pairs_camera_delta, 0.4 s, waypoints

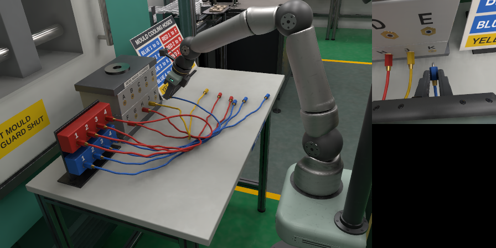R -69 -113 1316, -38 66 64, 41 -50 76, 16. Base. Camera 664, -8 -85 -52

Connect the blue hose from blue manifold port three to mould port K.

position x=-4 y=+9 z=+8 rotation rx=+0.0 ry=-0.1 rz=+0.2 grip=-16 | base forward=+0 left=+0 turn_left=+0.0
